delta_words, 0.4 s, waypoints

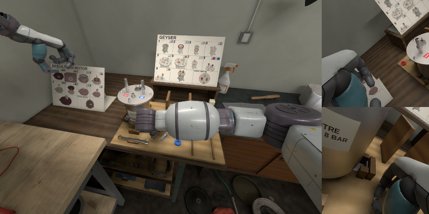R -20 561 438, -1 100 1, 49 0 87, 0, tips 24 43 133, 28 71 135, 9 54 86. L -413 209 492, -1 100 0, -38 0 -92, 16, tips 24 -33 133, 26 -83 135, 8 -55 93. Base. Head 11 40. Camera 579, 0 64 77, 100 0 0

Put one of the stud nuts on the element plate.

R up 19 ccw 1t501506498i501494498m500500493 L right 0 close 1t500499499i500500500m500500500 B500500500
